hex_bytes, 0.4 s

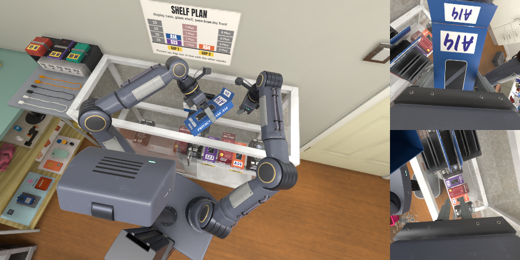R 206 714 460, -22 97 11, 45 0 89, 23. L 46 636 393, 50 81 -30, 35 -51 -79, 91. Base. Camera 1949, -1 90 45, 100 1 0

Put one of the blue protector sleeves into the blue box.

7DF8087FE802805800CB48188118158037FD7FF3D27C4ADD95B
